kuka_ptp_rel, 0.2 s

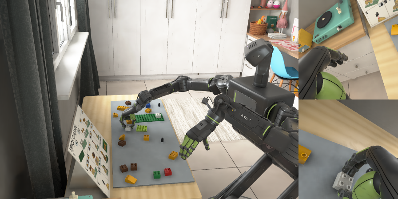R joints 53 67 -57 89 45 -66 60, 538 -474 37, 0 1 -100, 83 -56 -1, 29, tips 15 24 124, 24 67 125, 7 68 125, -10 40 66, -21 39 59. L joints 102 51 -80 118 72 -89 66, 471 178 249, -1 1 -100, -100 0 1, 96, tips 15 12 123, 21 -106 124, 4 -106 125, -13 -107 122, -28 -104 102. Torso joints 304. Base. Camera 1023 1035 911, -35 -85 -40, -93 37 1

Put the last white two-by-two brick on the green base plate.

R: PTP_REL {A1 1.17, A2 1.31, A3 1.04, A4 1.54, A5 1.49, A6 -2.00, A7 -1.05}
R: GRIP(10.9)
R: SET_thumb({thumb_x 2.9, thumb_y 24.5, thumb_z -11.2})
R: SET_index({index_x -2.1, index_y -11.8, index_z -4.2})
R: SET_middle({middle_x -0.1, middle_y -11.6, middle_z -5.1})
R: SET_ring({ring_x 0.0, ring_y 0.0, ring_z -2.0})
R: SET_little({little_x 0.4, little_y -0.5, little_z -2.8})
